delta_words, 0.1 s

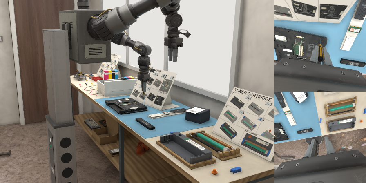R 195 216 1612, 0 100 0, 48 0 -88, 30. L 49 501 2093, 0 100 0, 42 0 -91, 14. Base. Camera 1457, 0 24 97, 100 0 0

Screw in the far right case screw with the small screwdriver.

R right 0 L right 1 near 1 ccw 30 close 14 B500500500
